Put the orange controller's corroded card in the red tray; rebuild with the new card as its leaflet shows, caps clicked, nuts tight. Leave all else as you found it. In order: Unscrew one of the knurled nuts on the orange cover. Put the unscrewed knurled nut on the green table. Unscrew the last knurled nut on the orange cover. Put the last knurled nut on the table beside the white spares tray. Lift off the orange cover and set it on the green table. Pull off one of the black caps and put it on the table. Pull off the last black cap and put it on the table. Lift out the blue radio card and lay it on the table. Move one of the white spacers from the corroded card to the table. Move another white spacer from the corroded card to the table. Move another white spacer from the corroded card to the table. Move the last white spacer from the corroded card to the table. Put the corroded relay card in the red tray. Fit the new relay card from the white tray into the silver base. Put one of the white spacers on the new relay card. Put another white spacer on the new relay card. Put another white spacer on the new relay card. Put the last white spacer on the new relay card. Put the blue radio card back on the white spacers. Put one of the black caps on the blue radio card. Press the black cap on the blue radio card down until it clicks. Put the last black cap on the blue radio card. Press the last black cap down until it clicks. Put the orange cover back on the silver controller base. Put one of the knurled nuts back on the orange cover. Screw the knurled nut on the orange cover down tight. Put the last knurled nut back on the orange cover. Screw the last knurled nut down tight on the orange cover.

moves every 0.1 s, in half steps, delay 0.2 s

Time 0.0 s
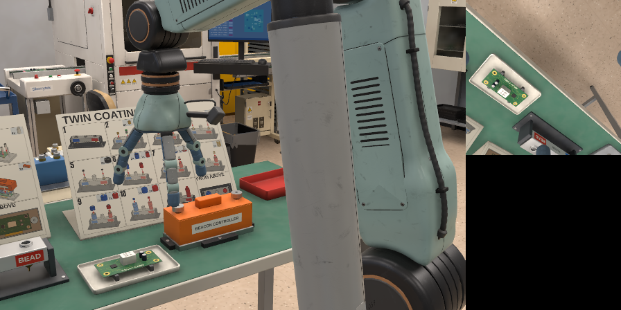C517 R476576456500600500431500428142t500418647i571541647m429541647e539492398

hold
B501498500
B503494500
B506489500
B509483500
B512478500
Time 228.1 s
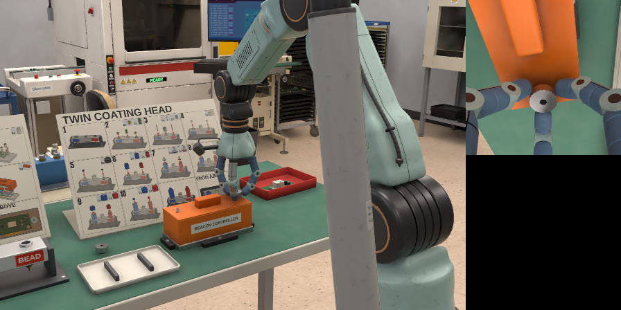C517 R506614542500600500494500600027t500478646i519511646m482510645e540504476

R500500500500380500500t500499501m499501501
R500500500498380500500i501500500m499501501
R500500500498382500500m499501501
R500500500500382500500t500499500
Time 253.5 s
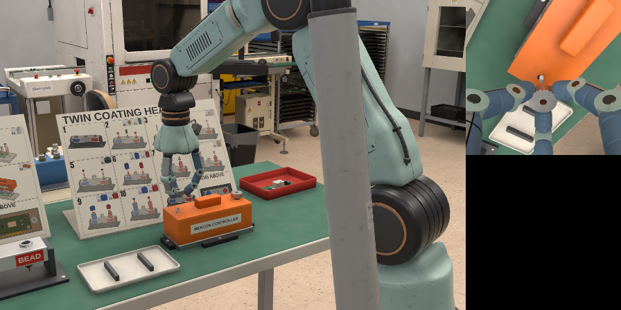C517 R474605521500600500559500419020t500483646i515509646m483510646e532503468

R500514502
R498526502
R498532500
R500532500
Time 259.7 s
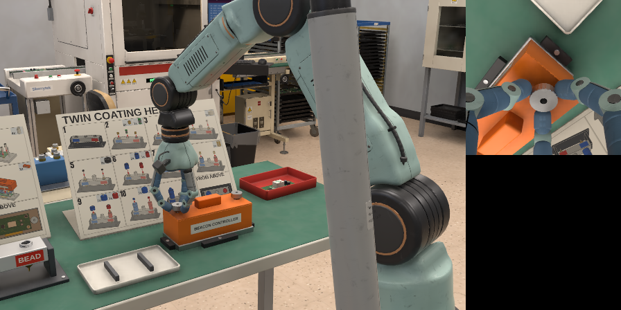C517 R474614522500600500417500556026t500479646i518511646m481510646e529506471

R502500500500380500500
R500500500500382500500
R500500500500380500500
R500500500500380500500i500499500
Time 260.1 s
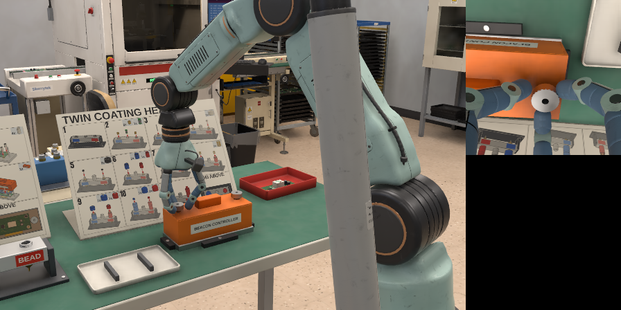C517 R474614522500600500405500470027t500479646i518512645m481510646e529506471

R500498500500380500500
R500498500500382500500
R500500500500382500500t500499501m500501500
R500500500500382500500
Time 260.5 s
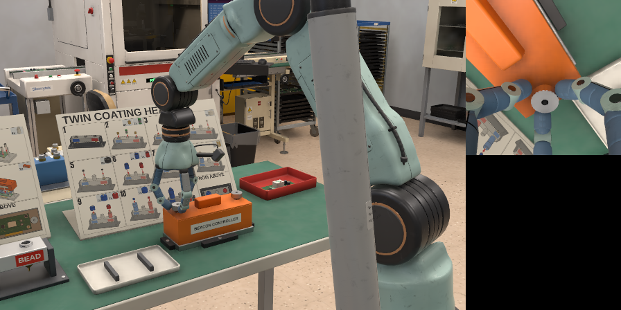C517 R474613522499600500465500406027t500479646i518511645m481510646e530506471

R500500500500382500500t500499500
R500500500500390500500
R500500500500430500500i501501501m499500500
hold
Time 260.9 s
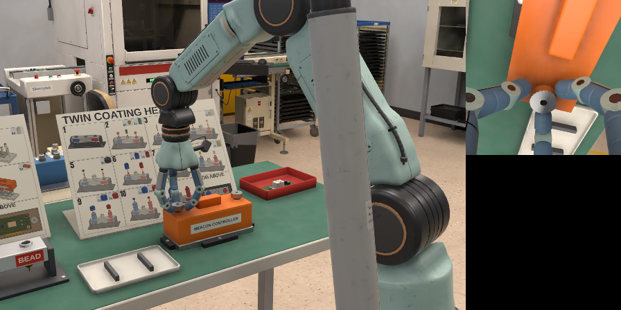C517 R474613522500600500549500413028t500478646i518511645m481511646e529506471

hold
Rt500499500i501500500m500501500
Rt500503501i497497501m504499501
R500500500500502500500
R498500498500504500500t500504500i496498500m504498500
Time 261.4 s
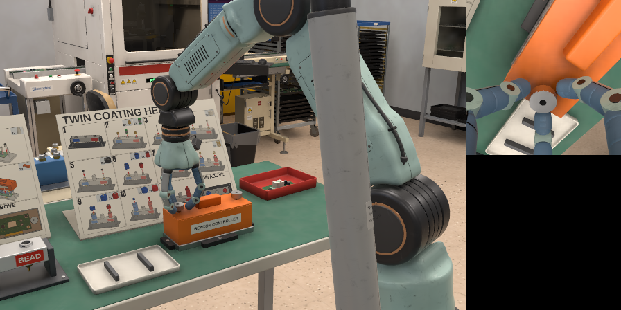C517 R474613522500600500558500419029t500478646i519511646m481511646e529506471

R498500498500508500500t500501499i498499498m503498498
R500500500500520500500t500504498i494497496m507495496
R500500500500558500500t500508496i489494494m511493494
R500498500502596500500m510493495
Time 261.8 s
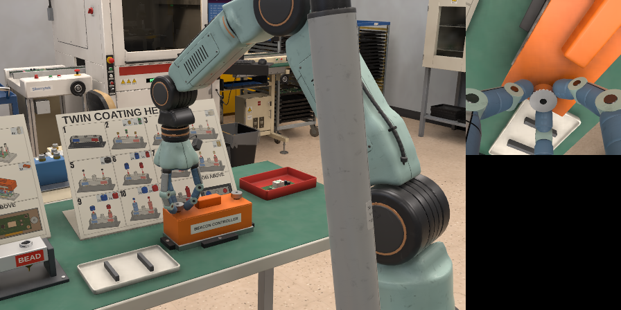C517 R474613521500600500551500414023t500481646i516509646m483510646e529506471

R500498500502616500500m510493494
R500498502500618500500t500508496i488494494m512492493
R500498502500620500500t500509495i486494493m513491492
R500498502500618500500t500510495m514490492
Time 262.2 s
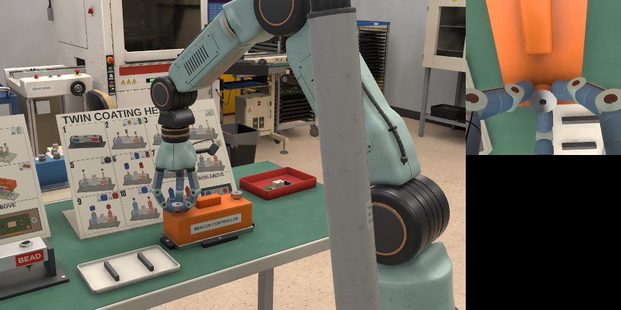C517 R474613521500600500474500403020t500482645i516508645m484510646e529506471

R500498500500618500500i485493493
R500498500500620500500t500509496
R500498502500620500500
R500498502500618500500i485494492m513490492
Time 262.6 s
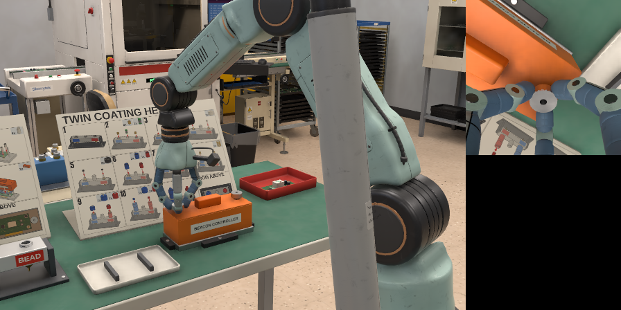C517 R474614521500600500408500461020t500482645i516508646m485510646e529506471

R500498502500618500500
R500498502500618500500
R500498500500620500500
R502498500500620500500
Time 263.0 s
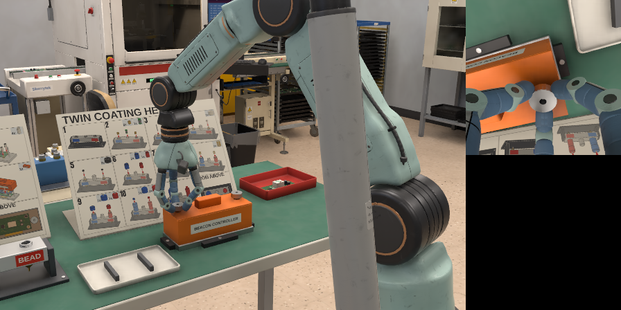C517 R474614521500600500412500547020t500482645i516508645m485510646e529506471

R502498500500618500500
R502498500500620500500
R500498500500618500500
R500498500500618500500
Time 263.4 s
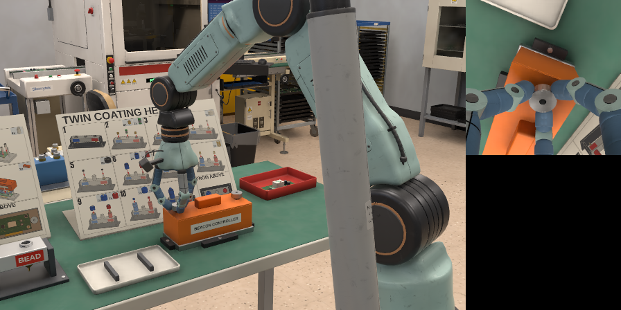C517 R474614521500600500482500598020t500482645i515508645m484510646e529506471

R500498500500620500500
R500498500500618498500
R500498500502618498500
R500498500502620500500
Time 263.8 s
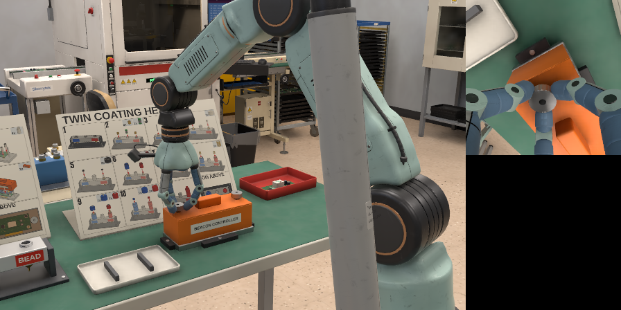C517 R474614521500600499566501575020t500482645i515508645m484510646e529506471

R500498500500618500500t500510495i486495493m513490492
R500498500500618500500
R500498500502618500500
R500498498502610500500
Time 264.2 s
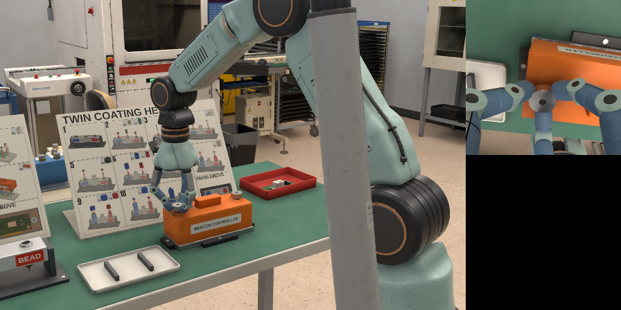C517 R474614521500600500600500495020t500482645i515509645m484510646e529506471

R500498500500568500500
R500498500500526500500
Ri487493493m514490492
hold
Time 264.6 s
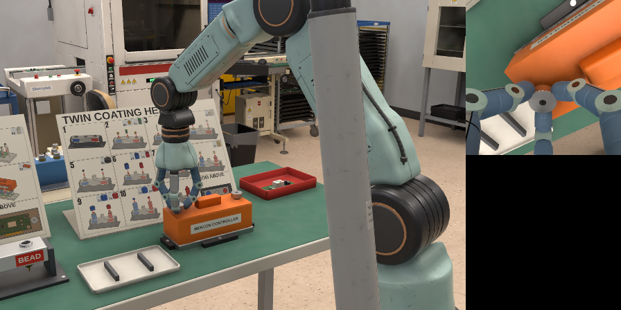C517 R474614521500600500583500445020t500482645i514509645m484510646e529506471

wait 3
R498496500
hold
hold
R498496500500492500500t500505498i493496497m507495497
R498496500500478500500t500500501i499500500m501500500
R500496500500440500500t500498500i502501500m498501500
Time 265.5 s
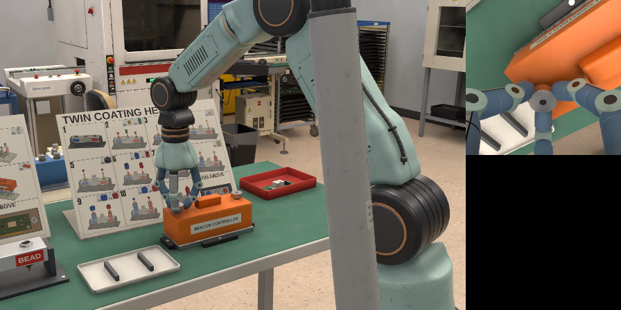C517 R474614521500600500584500446020t500482645i515509645m484510646e529506471

R500498500500402500500t500498500
R500500500500384500500
R500500500498380500500
R500500500498380500500
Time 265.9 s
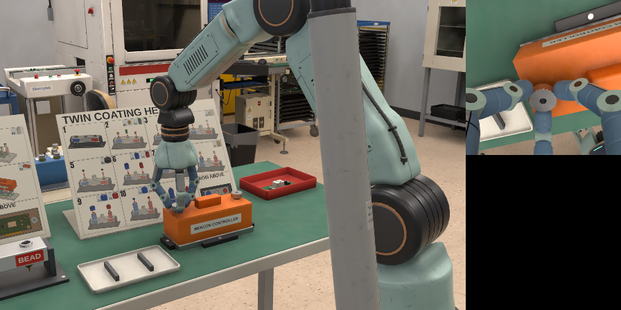C517 R474613521500600500600500496025t500480646i517511646m482510646e529506471

R500500500500382500500
R500500498500382500500
R500500498498382500500
R500502500498380500500
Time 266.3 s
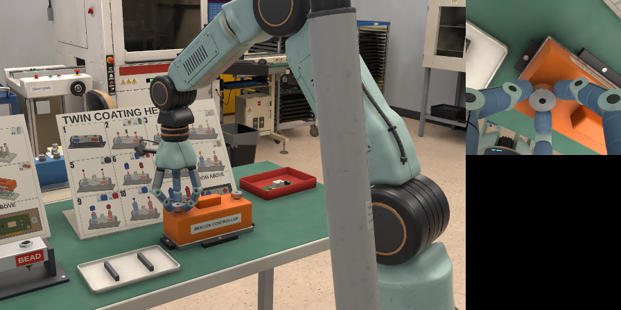C517 R474613521500600500565500576025t500479646i517510646m481511646e529506471

R500502502500382500500
R500500500500382500500i501500500m499501500
R500498500500382500500
R500500500498380500500
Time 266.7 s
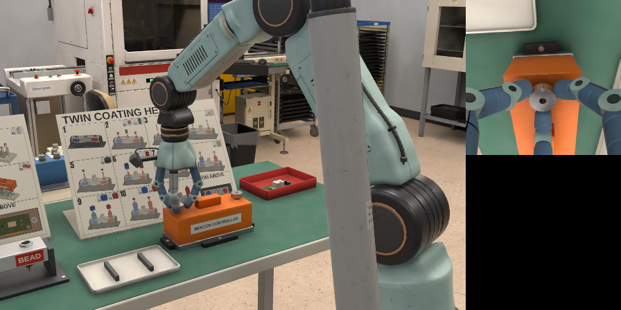C517 R474613521500600500481500598025t500479646i517510646m481511646e529506471

R500500500498382500500t500499500i501501500
R500500500500380500500
R500500500500382500500i502501500
R500500500500382500500t500499500
